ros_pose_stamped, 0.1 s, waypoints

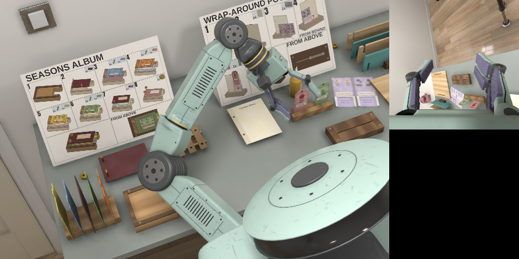R 558 -229 338, -52 -48 -70, 23 72 -66, 82. Base. Camera -224 288 1337, 62 -19 -76, -39 -92 -9
pose: {position: {x: 0.5578, y: -0.2291, z: 0.3384}, orientation: {x: -0.202, y: -0.901, z: 0.317, w: 0.218}}
gripper: {position: 0.0819}
base: {forward: 0.0000, left: 0.0000, turn_left: 0.000}

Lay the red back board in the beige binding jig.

pose: {position: {x: 0.5614, y: -0.2024, z: 0.3754}, orientation: {x: -0.263, y: -0.825, z: 0.425, w: 0.262}}
